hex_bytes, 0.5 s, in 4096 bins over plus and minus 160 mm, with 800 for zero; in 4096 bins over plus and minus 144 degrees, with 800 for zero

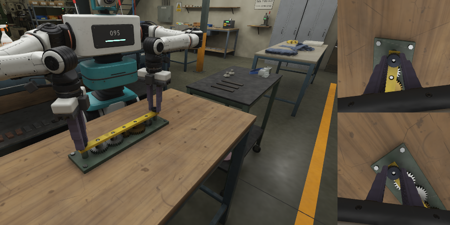R -270 368 472, 0 100 0, -10 0 99, 27. L -54 369 722, 0 100 0, 90 0 -44, 27. Base. Camera 443, 1 48 88, 100 -2 0

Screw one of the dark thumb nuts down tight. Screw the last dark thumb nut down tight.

800800800800800803B1D800800800800800802B1D800800800
